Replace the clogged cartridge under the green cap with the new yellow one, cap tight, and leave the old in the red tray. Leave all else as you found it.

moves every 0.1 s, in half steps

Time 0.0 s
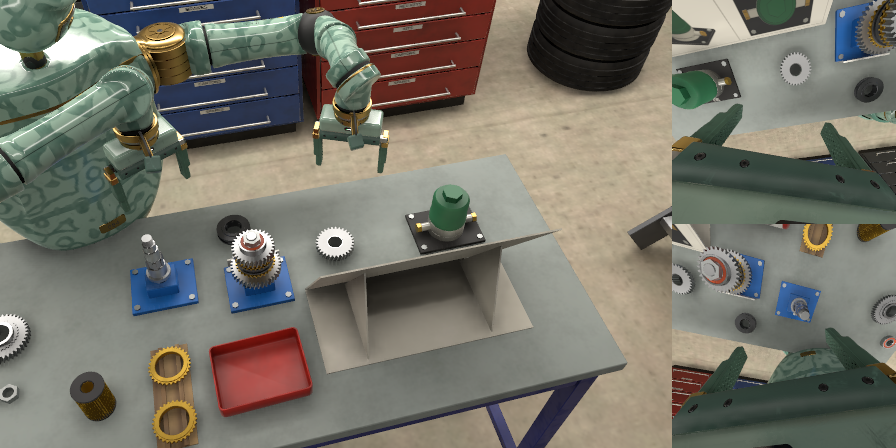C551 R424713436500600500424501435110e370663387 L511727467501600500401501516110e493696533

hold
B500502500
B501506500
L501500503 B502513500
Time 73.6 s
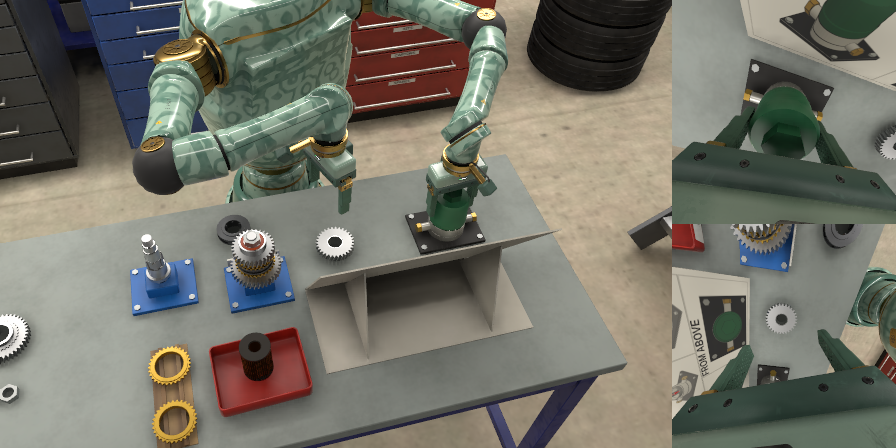C551 R500736454501600500443501582091e433687427 L565760468501600500403501477078e581698537

L498498499501608503500
L498498499501608503500
L498498499501608503500
L498498499502608504500
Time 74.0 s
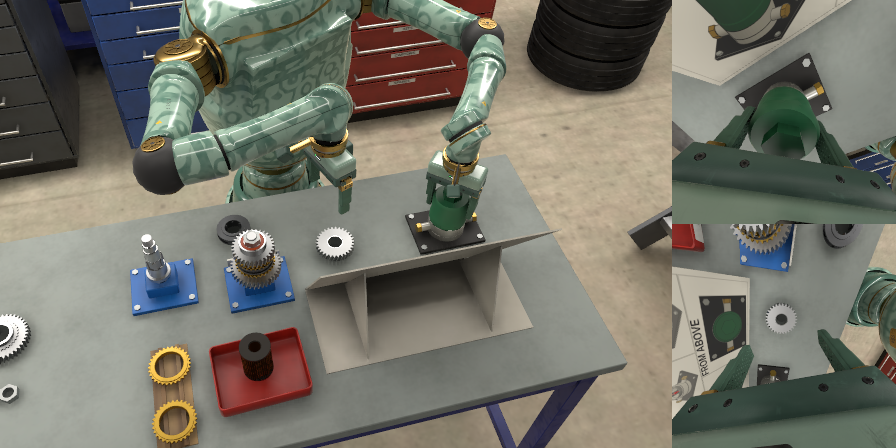C551 R500736454501600500443501582091e433687427 L565760468501600499417502556078e581704538

L497498501502608504500
L497498501502608504500
L497498501503608502500
L497498501503608502500
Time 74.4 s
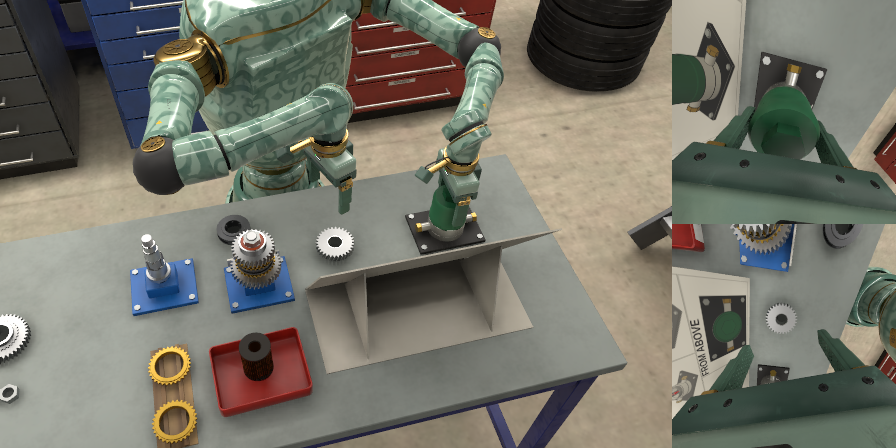C551 R500736454501600500443501582091e433687427 L565760468501600499485501599078e581710538

L497498501503610502500
L497498501503610502500
L499498502503608502500
L499498502503608499500
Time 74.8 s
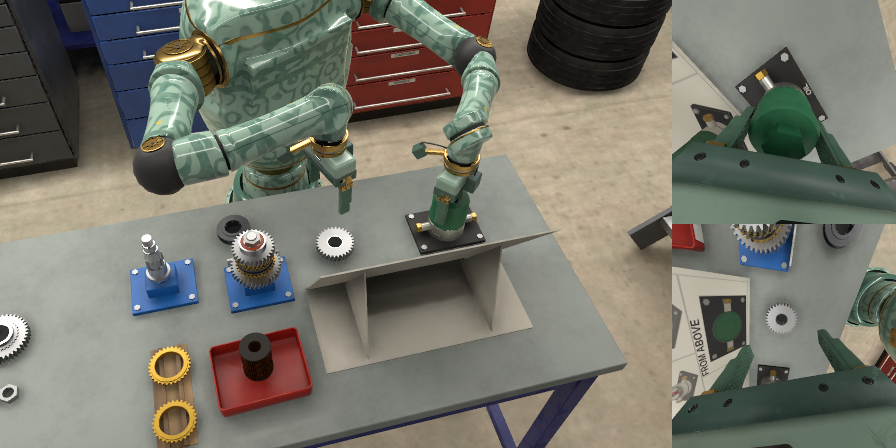C551 R500736454501600500443501582091e433687427 L565760468500600499555501584078e579716538

L499498502503608499500
L499498502503608499500
L499498502501608498500
L499498502500608500500
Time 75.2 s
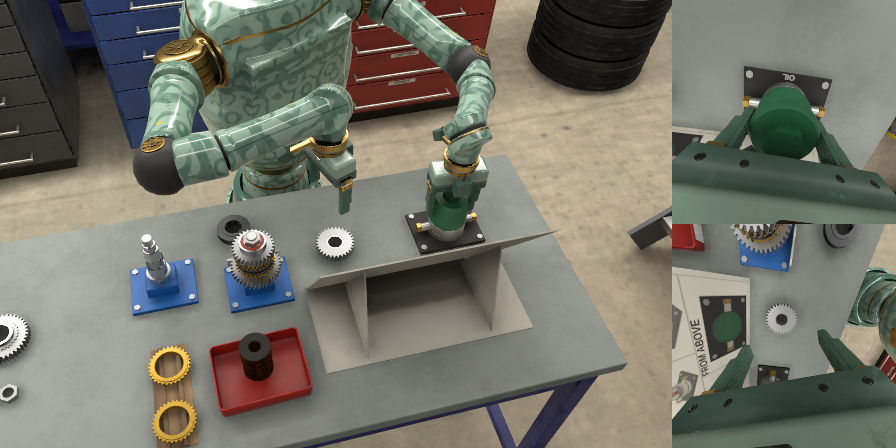C551 R500736453501600500443501582091e433687427 L565760468500600500600500506078e577721537

L499498502500608500500
L499498502500608500500
L499498502500606500500
L499498502500592500500
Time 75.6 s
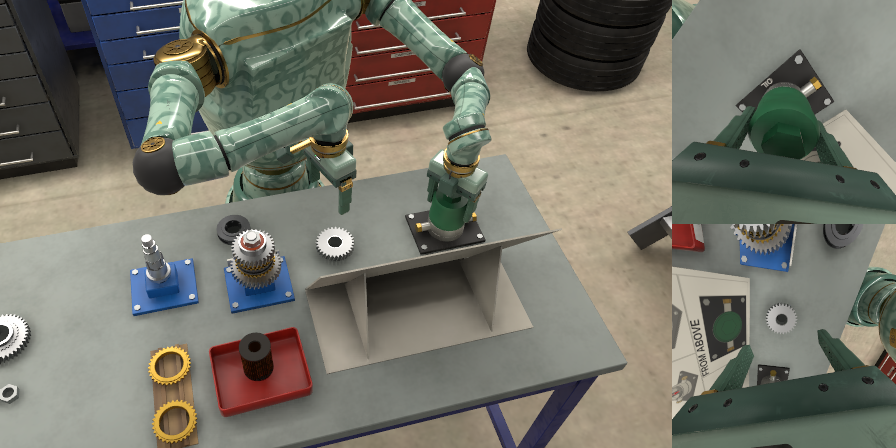C551 R500736453501600500443501582091e433687427 L565761468500600501574500433078e574725536

L499498502500574500500
L499498502499544502500
L497498501
hold
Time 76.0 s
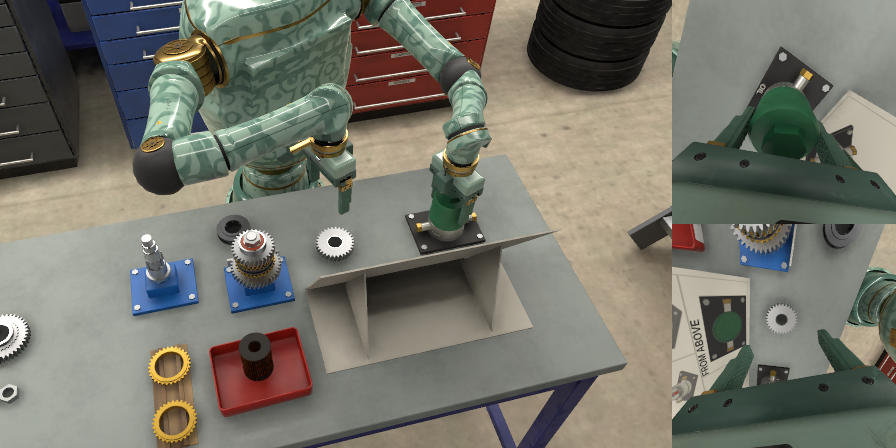C551 R500736454501600500443501582091e433687427 L565761468501600500557499418078e573727536

hold
L499498502502508501532
hold
hold
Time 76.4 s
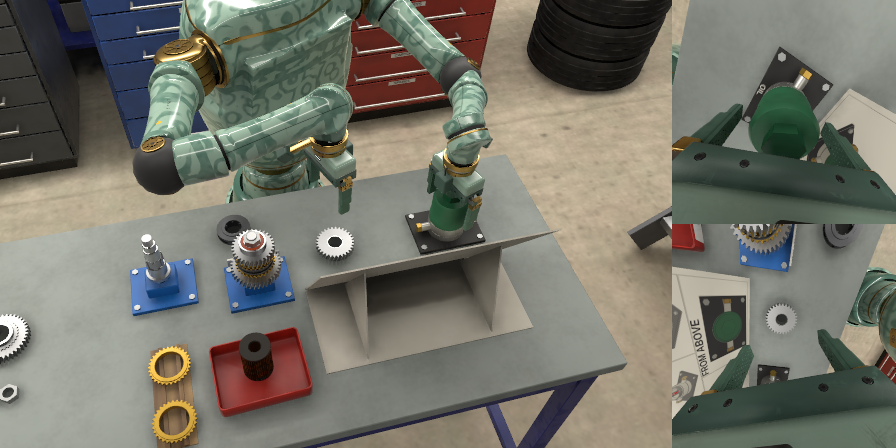C551 R500736454501600500443501582091e433687427 L565760468500600500554500416110e573727536

hold
L499488502
L500472500500500500500
L500452500500498500500
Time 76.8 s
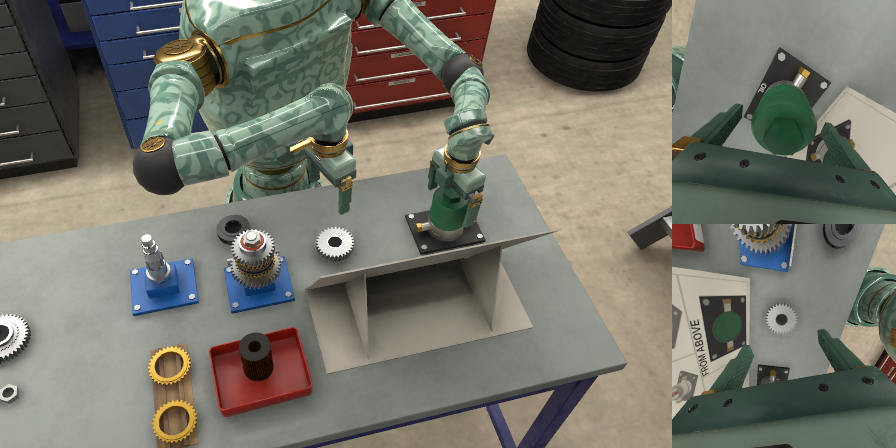C551 R500736454501600500443501582091e433687427 L565756468500600500554500416110e574725535

L501436503500496500500
L502424511
L506414523500498500500
L516422549
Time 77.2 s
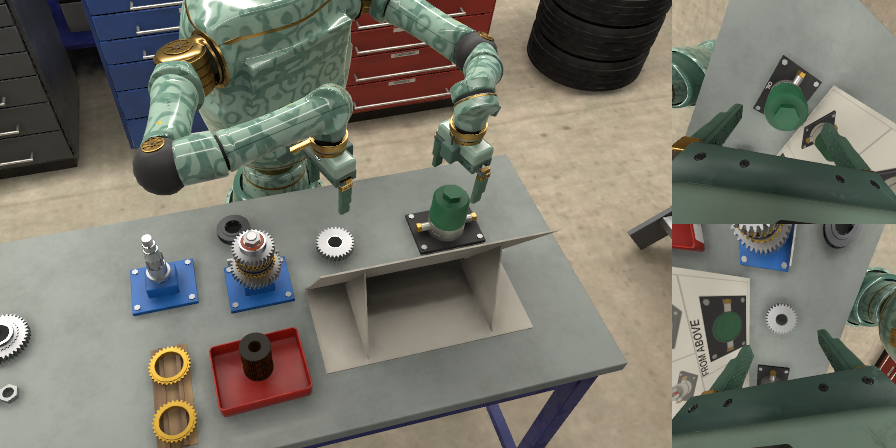C551 R500736453501600500443501582091e433687427 L566742470501600500556500417110e579711536

L527442580
L534464601
L536482610502498501500
L534498608
